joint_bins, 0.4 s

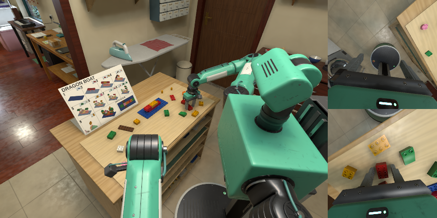R joints 79 119 -97 135 82 -74 -111, 243 -527 35, 0 1 -100, 79 61 0, 49. L joints 101 47 -76 127 -70 103 -91, 412 176 253, 0 0 -100, 10 -99 0, 110. Torso joints 555. Base. Camera 354 414 792, 6 -76 -65, -99 -10 3

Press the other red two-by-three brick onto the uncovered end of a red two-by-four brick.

126 127 124 127 125 132 129 115 128 128 128 128 128 128 128 255 128 128 128 128
